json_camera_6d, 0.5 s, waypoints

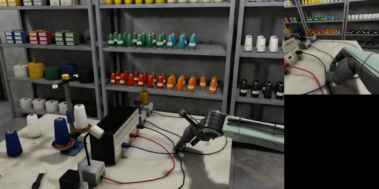R 153 196 1094, -52 67 53, 45 -32 83, 13, tips 19 33 149, 20 78 150, 8 53 90, -14 49 80. Camera 599, -3 -94 -34
{"arm": {"position": [0.153, 0.196, 1.094], "rotation": [-0.730, -0.669, 0.137, 0.449, -0.319, 0.835], "gripper": 0.013, "thumb": [0.019, 0.033, 0.149], "index": [0.020, 0.078, 0.150], "middle": [0.008, 0.053, 0.090], "ring": [-0.014, 0.049, 0.080]}}

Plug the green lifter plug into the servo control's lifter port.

{"arm": {"position": [0.158, 0.214, 1.096], "rotation": [-0.730, -0.670, 0.137, 0.449, -0.318, 0.835], "gripper": 0.013, "thumb": [0.019, 0.034, 0.149], "index": [0.020, 0.079, 0.150], "middle": [0.007, 0.052, 0.089], "ring": [-0.014, 0.049, 0.080]}}
